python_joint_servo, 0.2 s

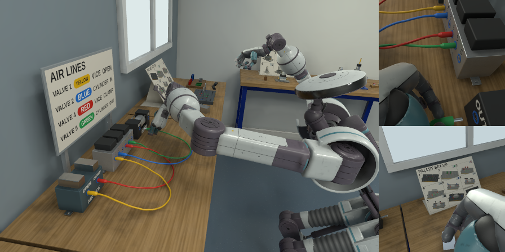R joints 150 95 -63 119 -83 84 -109, 554 -473 331, 32 52 -79, 86 -52 1, 8, tips 24 38 133, 26 78 135, 9 55 93. L joints 135 13 -89 73 -112 101 -5, 948 -28 49, 56 -25 -79, 20 -89 42, 0, tips 24 -45 133, 28 -71 136, 9 -56 78. Torso joints 229. Base. Camera 423 1130 657, 24 -88 -41, -96 -28 5
right.servo_j([2.618, 1.667, -1.096, 2.079, -1.454, 1.468, -1.905])
right.gripper.move(0.008)
right.move_thumb(0.024, 0.038, 0.133)
right.move_index(0.026, 0.078, 0.135)
right.move_middle(0.009, 0.055, 0.093)
left.servo_j([2.360, 0.226, -1.554, 1.281, -1.954, 1.763, -0.084])
left.gripper.move(0.000)
left.move_thumb(0.024, -0.045, 0.133)
left.move_index(0.028, -0.071, 0.136)
left.move_middle(0.009, -0.056, 0.078)
torso.move(0.229)
base.move(0.000, 0.000, 0.000)

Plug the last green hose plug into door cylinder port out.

right.servo_j([2.618, 1.667, -1.096, 2.079, -1.453, 1.467, -1.906])
right.move_middle(0.008, 0.055, 0.093)
left.servo_j([2.353, 0.221, -1.556, 1.268, -1.959, 1.755, -0.081])
left.move_thumb(0.026, -0.059, 0.126)
left.move_index(0.030, -0.057, 0.127)
left.move_middle(0.009, -0.056, 0.077)
